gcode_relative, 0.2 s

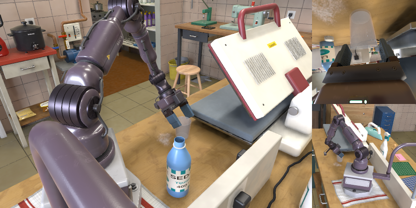R 343 197 80, 33 -58 -75, 86 50 0, 74. Camera 26 -431 533, 28 83 -48, 94 -33 -2

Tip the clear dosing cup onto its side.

G91 G1 X1.9 Y-1.4 Z-9.1 A-0.1 B0.0 C-0.1 S73.5
